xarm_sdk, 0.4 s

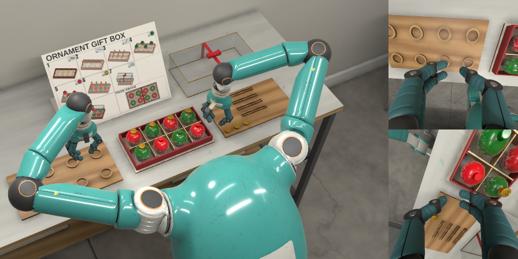R 389 -167 96, 2 1 -100, 86 51 3, 23, tips 0 -21 145, 12 19 147, -12 19 147. L 430 300 132, 1 4 -100, 0 -100 -4, 23, tips 0 21 145, 12 -19 146, -12 -19 147. Base. Camera -585 524 1543, 53 -33 -79, -47 -88 5
right.set_servo_cartesian([389.4, -166.8, 96.0, 178.6, 0.0, 120.4])
right.set_gripper_position(153)
right.move_thumb(0.0, -20.5, 145.4)
right.move_index(11.5, 19.1, 146.6)
right.move_middle(-11.5, 19.3, 146.8)
left.set_servo_cartesian([430.2, 300.4, 132.1, -177.9, -0.4, 0.0])
left.set_gripper_position(152)
left.move_thumb(0.0, 20.6, 145.4)
left.move_index(11.5, -19.1, 146.4)
left.move_middle(-11.5, -19.0, 146.5)
base.move(0.0, 0.0, 0.0)

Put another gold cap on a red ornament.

right.set_servo_cartesian([382.7, -248.4, 80.7, 178.8, 0.2, 103.0])
right.move_thumb(0.0, -21.2, 145.1)
right.move_index(11.5, 18.7, 146.2)
right.move_middle(-11.5, 19.5, 146.9)
left.set_servo_cartesian([430.2, 300.5, 132.4, -177.9, -0.4, 0.0])
left.move_thumb(0.0, 20.7, 145.4)
left.move_index(11.5, -18.9, 146.4)
left.move_middle(-11.5, -19.4, 146.5)
base.move(-0.1, 0.2, 0.0)
